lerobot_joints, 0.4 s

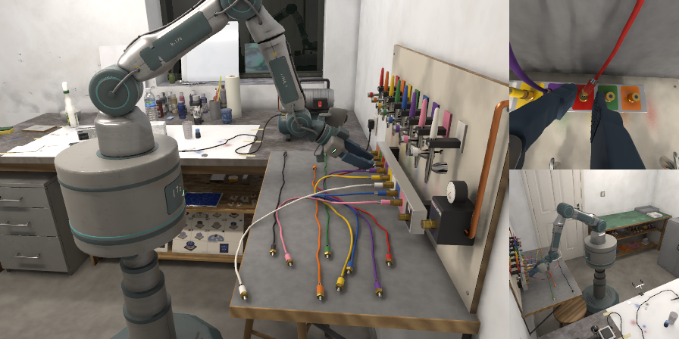R joints -15 53 108 12 -41 12, 735 151 937, 85 9 -51, 4 97 24, 28. Torso joints 266. Base. Camera 545 -967 1363, -14 91 -38, 99 13 -4
{"j1.pos": -14.7, "j2.pos": 52.5, "j3.pos": 108.4, "j4.pos": 11.7, "j5.pos": -40.7, "j6.pos": 11.7, "grip.pos": 32, "t1.pos": 265.6, "forward.pos": 0.0, "left.pos": 0.0, "turn_left.pos": 0.0}

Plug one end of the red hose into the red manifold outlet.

{"j1.pos": -18.3, "j2.pos": 58.8, "j3.pos": 106.6, "j4.pos": 20.1, "j5.pos": -54.3, "j6.pos": 9.5, "grip.pos": 39, "t1.pos": 265.6, "forward.pos": 0.1, "left.pos": -0.1, "turn_left.pos": 0.0}
